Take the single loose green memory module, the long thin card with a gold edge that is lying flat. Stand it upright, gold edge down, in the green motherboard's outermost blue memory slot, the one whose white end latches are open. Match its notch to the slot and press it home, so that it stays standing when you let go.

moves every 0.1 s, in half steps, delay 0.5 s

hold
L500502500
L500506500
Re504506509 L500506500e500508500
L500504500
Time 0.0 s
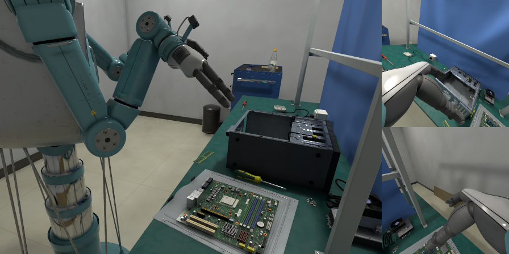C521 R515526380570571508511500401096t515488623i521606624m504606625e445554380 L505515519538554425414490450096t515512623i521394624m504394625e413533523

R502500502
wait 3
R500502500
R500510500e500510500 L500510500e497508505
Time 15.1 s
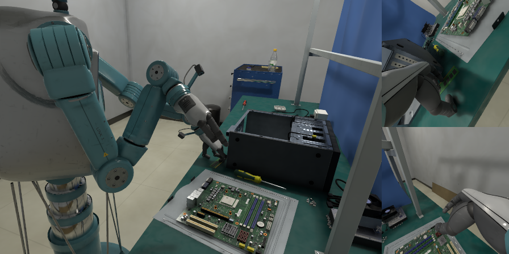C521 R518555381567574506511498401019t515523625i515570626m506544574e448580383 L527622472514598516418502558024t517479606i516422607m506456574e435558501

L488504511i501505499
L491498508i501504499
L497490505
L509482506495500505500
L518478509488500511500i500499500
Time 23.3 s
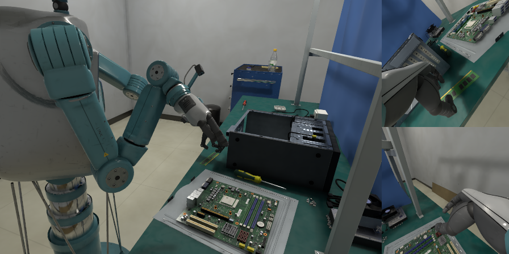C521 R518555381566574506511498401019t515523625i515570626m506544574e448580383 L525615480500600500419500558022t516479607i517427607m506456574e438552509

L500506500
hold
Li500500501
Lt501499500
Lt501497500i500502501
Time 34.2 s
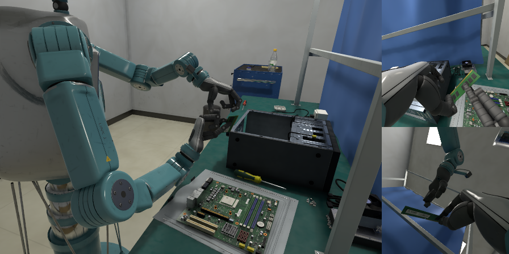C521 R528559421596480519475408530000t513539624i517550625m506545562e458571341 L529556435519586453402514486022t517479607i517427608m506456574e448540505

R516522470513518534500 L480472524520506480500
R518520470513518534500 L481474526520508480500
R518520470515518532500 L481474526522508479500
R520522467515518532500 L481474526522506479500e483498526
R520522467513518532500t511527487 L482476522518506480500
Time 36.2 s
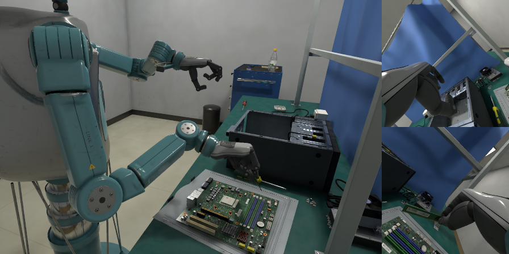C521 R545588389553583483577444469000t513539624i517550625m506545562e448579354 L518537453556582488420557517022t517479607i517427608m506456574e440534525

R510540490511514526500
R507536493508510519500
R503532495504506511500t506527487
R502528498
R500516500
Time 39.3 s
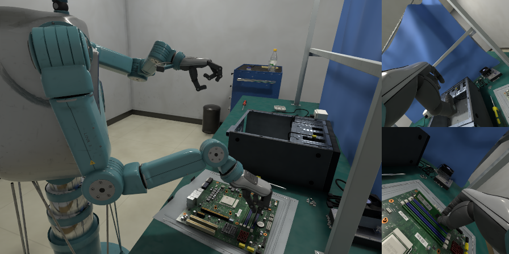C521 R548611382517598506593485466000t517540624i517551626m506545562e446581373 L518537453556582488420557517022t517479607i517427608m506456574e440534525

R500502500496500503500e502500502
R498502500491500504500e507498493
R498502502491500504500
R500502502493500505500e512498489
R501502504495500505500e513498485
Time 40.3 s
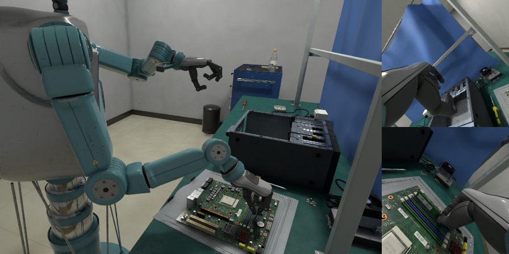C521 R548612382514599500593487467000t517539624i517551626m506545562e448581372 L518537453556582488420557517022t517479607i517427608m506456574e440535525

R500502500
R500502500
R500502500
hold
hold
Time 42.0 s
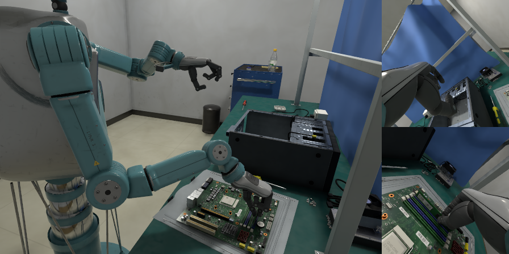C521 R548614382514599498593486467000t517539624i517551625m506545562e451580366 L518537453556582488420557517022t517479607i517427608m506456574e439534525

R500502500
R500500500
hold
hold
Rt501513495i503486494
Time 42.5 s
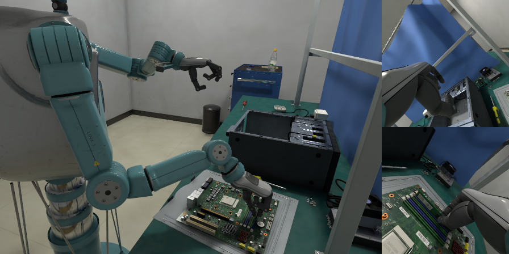C521 R548613382514599498593486467000t517539624i517551625m506545562e451580366 L518537453556582488420557517022t517479607i517427608m506456574e440535525

Rt500499500i500499500
Ri499501500
Rt500499500i498501500
Rt499498500i499501500
Rt500498500i500502500
Rt499491500i499511499m500499504
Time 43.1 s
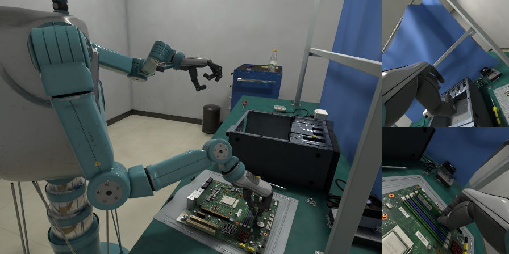C521 R548613382513599498593487467000t517539624i518552626m506545562e451580366 L518537453556582488420557517022t517479607i517427608m506456574e440534525

Rt499487500i499518498
Rt499486500i499517499m500499508
Rt499492500i499510500m500500504
Rm500500506
Rm500500505
Rm500499503
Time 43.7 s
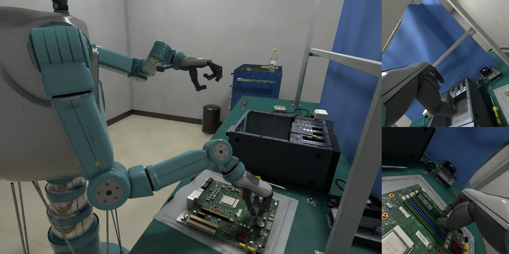C521 R548613382513599498594487467000t517536624i516554626m506545562e451580366 L518537453556582488420557517022t517479607i517427608m506456574e440534525

R500498500m500500502
R500492500
R500484500
R500468500500498500500
R500450500500498498500
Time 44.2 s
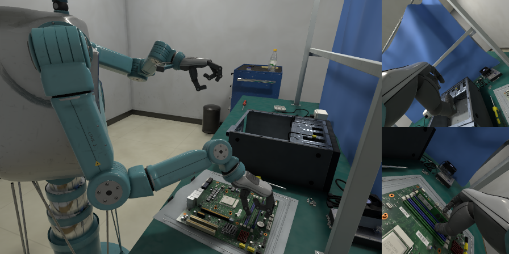C521 R548613382513599498594487467021t515522624i515572625m506543571e451580366 L518537453556582488420557517022t517479607i517427608m506456574e440534525

R500432500498492492500e500500500
R498420500496486482500e485504515
R496424501496482480500e473508538
R496442499496484482500e472508553
R498466498498490488500e479506547
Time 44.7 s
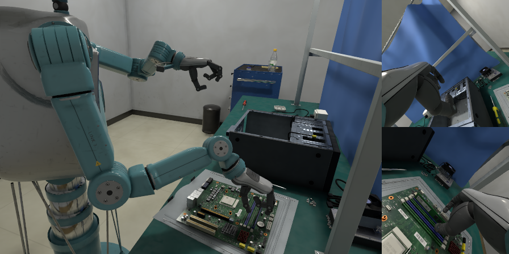C521 R548610383513599498594487468021t515522624i515572625m506543574e452580366 L518537453556582488420557517022t517479607i517427608m506456574e440534525

R500486500499496494500e489502527
R500496500
hold
hold
hold
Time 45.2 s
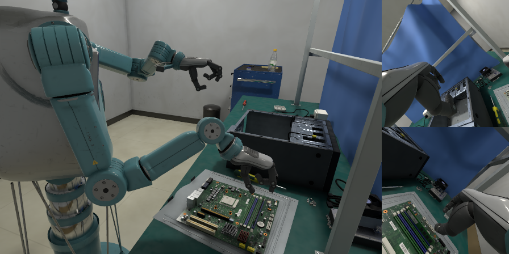C521 R548592382526597498594474479021t515522624i515572625m506543574e448581372 L518537453556582488420557517022t517479607i517427608m506456574e440534525

hold
hold
hold
hold
hold
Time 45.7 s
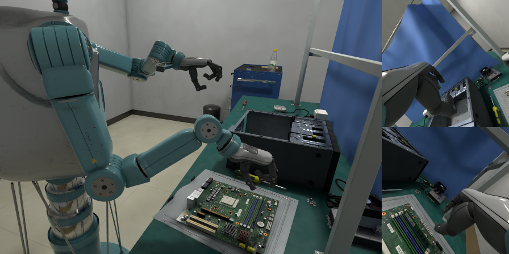C521 R548590382528596498594472481021t515522624i515572625m506543574e447581376 L518537453556582488420557517022t517479607i517427608m506456574e440534525

hold
hold
hold
hold
hold
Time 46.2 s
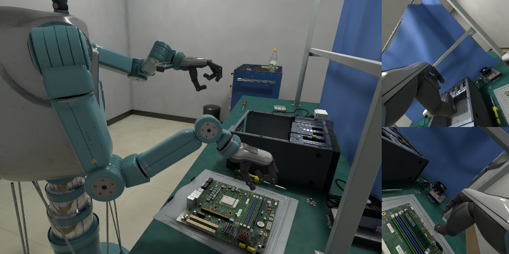C521 R548590382528596498594472481021t515522624i515572625m506543574e447581376 L518537453556582488420557517022t517479607i517427608m506456574e440534525

done
